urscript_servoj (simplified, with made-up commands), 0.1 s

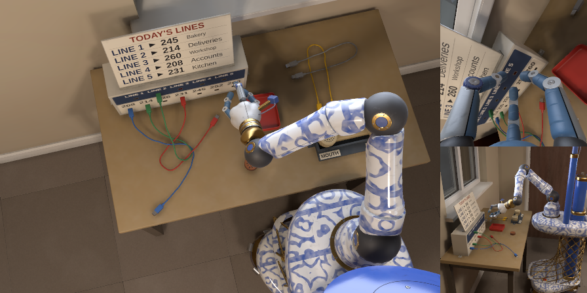R joints 14 47 67 127 54 -74 127, 554 233 178, 87 0 -49, -49 0 -87, 26, tips 0 -21 147, 18 10 147, -18 11 147. Torso joints 516. Base. Camera 76 387 1510, 24 -5 -97, -23 -97 -1
servoj([0.2453, 0.8267, 1.1713, 2.2090, 0.9457, -1.2900, 2.2092])
rq_move(208)
set_thumb([0.000, -0.021, 0.147])
set_index([0.018, 0.010, 0.147])
set_middle([-0.018, 0.011, 0.147])
set_torso([0.516])
set_base([0.000, 0.000, 0.0000])

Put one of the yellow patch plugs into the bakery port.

servoj([0.2856, 0.8008, 1.2001, 2.2416, 0.9554, -1.2479, 2.1888])
rq_move(207)
set_index([0.019, 0.010, 0.147])
set_middle([-0.019, 0.011, 0.147])
